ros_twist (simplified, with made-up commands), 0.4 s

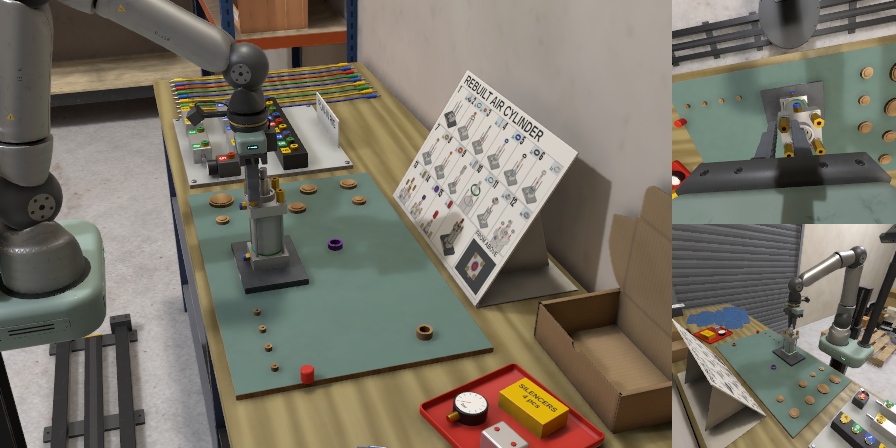R 423 -104 1047, 0 0 -100, 7 100 0, 20. Base. Camera 244 -1329 1667, 23 84 -49, 96 -26 -1

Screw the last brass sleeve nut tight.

twist: {linear: {x: 0.000, y: 0.000, z: 0.000}, angular: {x: 0.00, y: 0.00, z: 0.61}}
gripper: {position: 0.030}
cmd_vel: {linear: {x: 0.000, y: 0.000}, angular: {z: 0.000}}
